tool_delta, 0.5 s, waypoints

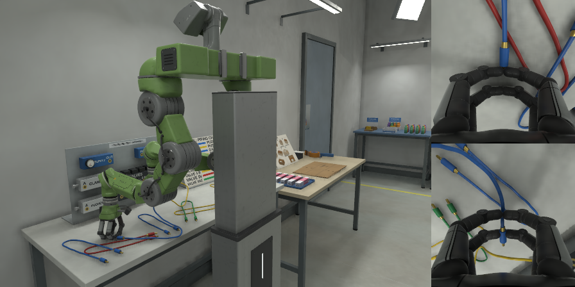R -290 495 1316, 0 100 0, -100 0 8, 0, tips 19 -8 131, 18 7 131, -18 11 129, -18 -12 129. L -445 578 1141, -2 100 -8, -23 -8 -97, 0, tips 18 7 130, 18 -7 130, -18 -5 129, -18 5 129. Base. Camera 578, 0 16 99, 100 2 0

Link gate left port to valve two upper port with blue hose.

R500500500t499520483i500469473m500472477r500529477 L471478496505500508500t501481485i500529475m500527477r500474477 B500500500
